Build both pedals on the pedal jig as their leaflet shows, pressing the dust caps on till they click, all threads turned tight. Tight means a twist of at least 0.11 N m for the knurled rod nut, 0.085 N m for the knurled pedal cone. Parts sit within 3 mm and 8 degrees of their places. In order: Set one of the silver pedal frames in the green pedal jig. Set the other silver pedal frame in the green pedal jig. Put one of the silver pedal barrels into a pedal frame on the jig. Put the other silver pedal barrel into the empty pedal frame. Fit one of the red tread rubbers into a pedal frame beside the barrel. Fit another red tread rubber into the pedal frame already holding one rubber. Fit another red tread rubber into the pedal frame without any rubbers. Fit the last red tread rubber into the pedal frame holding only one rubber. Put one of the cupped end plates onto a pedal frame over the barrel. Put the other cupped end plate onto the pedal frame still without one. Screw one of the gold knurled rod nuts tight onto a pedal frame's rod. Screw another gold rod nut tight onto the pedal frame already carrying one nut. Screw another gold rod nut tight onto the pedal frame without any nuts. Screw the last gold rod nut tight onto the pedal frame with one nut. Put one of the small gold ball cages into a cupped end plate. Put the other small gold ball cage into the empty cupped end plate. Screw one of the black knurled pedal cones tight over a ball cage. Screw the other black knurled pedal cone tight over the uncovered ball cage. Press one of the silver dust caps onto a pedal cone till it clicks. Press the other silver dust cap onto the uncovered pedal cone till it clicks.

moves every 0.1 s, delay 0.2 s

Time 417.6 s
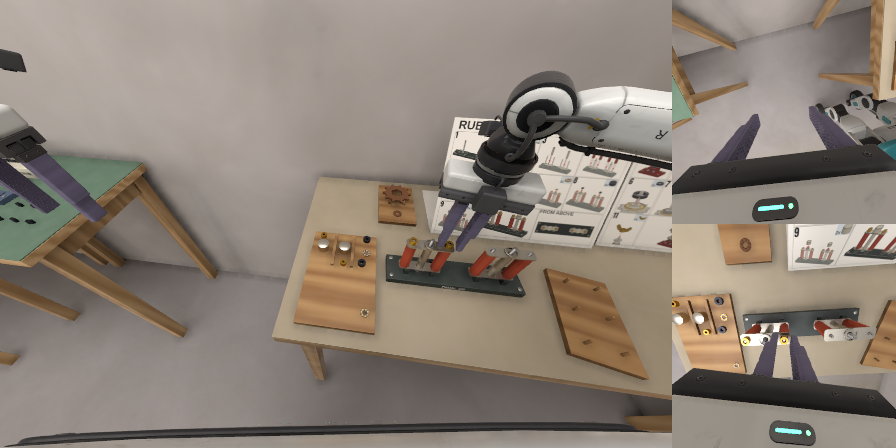C549 R561591321499600500597501477023e622522277 L387568319500600500598500481092e373507245 E499548

R500500500500447500500e500500500
R501500500500454500500
R500500500500462500500
R500500500500478500500
hold
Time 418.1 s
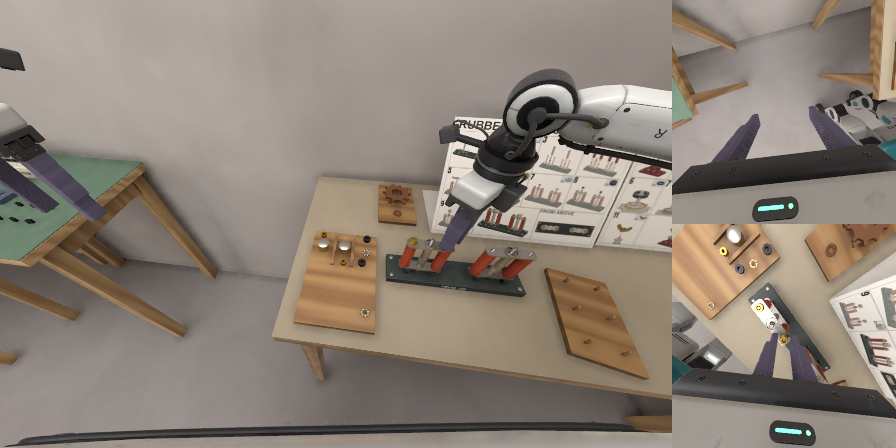C549 R561590321499600499575501566023e622523278 L387567319500600500598500481092e373507245 E499548

R500500500
hold
hold
hold
R500500500500500500477
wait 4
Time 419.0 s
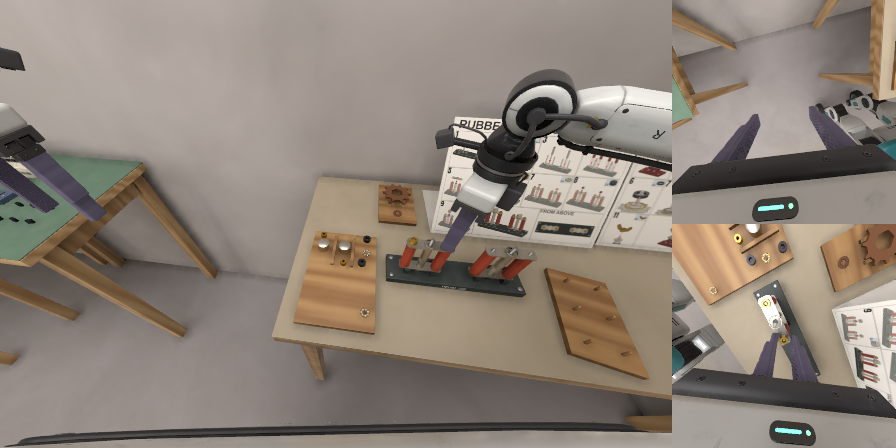C549 R561591321500600499566501575023e622523278 L387567319500600500598500481092e373507245 E499548

hold
R500500500500508500500
R500501500500524500500
R500502500500538500500
R500502500500547500500e499496500
